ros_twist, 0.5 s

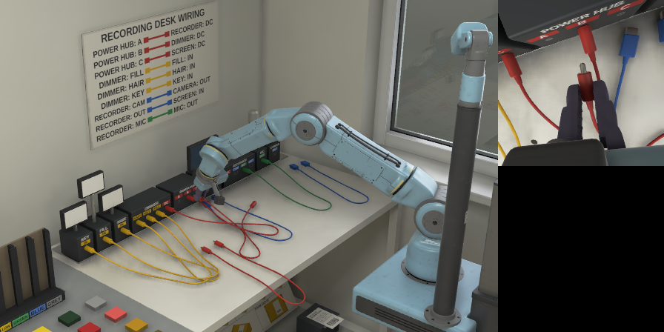R 776 149 72, 45 -6 -89, -12 -99 1, 12. Base. Camera -686 1741 1155, 57 -71 -41, -78 -62 1

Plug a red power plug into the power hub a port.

twist: {linear: {x: 0.041, y: 0.046, z: -0.048}, angular: {x: 0.00, y: 0.00, z: 0.18}}
gripper: {position: 0.000}
cmd_vel: {linear: {x: 0.000, y: 0.000}, angular: {z: 0.000}}
